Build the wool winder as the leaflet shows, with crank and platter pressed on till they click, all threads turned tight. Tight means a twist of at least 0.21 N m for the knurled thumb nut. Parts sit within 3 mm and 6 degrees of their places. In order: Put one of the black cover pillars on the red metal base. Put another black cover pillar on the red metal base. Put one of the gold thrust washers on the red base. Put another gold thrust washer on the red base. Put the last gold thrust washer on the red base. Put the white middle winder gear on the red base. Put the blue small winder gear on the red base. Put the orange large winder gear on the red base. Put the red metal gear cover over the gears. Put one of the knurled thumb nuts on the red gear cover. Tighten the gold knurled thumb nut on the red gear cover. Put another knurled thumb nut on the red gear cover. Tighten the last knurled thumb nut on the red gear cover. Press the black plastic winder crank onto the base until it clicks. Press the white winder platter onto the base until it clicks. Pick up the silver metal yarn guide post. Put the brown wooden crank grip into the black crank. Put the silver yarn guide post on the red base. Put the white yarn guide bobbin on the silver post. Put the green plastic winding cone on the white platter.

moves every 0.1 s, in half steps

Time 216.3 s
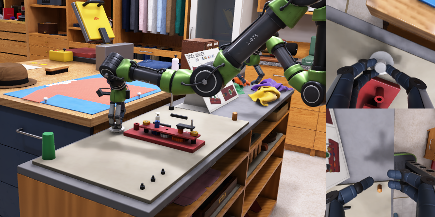C516 R600589663505600497588495453025t500478629i512521631m488521631e654582599 L460616580499600496524505597012t500517644i512484646m488492646e537560533

L506462498500496500500
L516432495501494502500
L533412488501490502500
L556404480498484501500
L578412470498480501500t500483493i500515494m500515494
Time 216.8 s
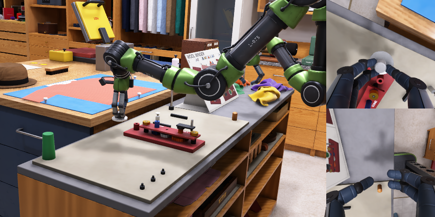C516 R600589663505600497588495453025t500478629i512521631m488521631e654582599 L465603579498600496518504598012t500517644i512484646m488492646e541563532

L602434462498478501500t500481492i500517493m500516493
L617458456498478501500t500479490i500519492m500518491
L629482453498478501500
L631500452496480501500
L613514457497484499500m500517492
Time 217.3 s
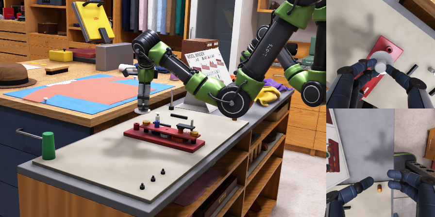C516 R600589663505600497588495453025t500478629i512521631m488521631e654582599 L487594570497600494503506600011t500516644i512484646m488493646e560575525

L586520467497488499500
L552518480
L527510490t500485494i500515494m500511495
Lt500487495i500514494m500508496
hold
